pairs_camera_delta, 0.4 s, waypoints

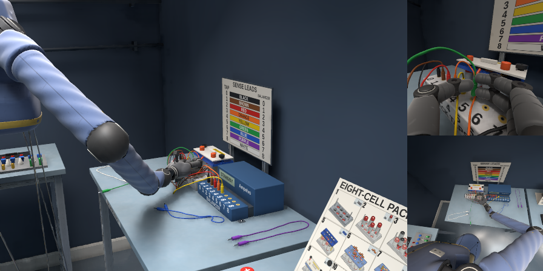R -46 122 1925, 46 -18 87, 89 9 -45, 1, tips 0 -14 159, 15 9 160, -15 11 161. Base. Camera 690, -2 -97 -25

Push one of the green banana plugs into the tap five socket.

position x=-1 y=+6 z=+1 rotation rx=-0.1 ry=+0.0 rz=+0.1 grip=-1 thumb thumb_x=+0 thumb_y=-1 thumb_z=-3 index index_x=+0 index_y=+5 index_z=-2 middle middle_x=+0 middle_y=+2 middle_z=-3 | base forward=+0 left=+0 turn_left=+0.0
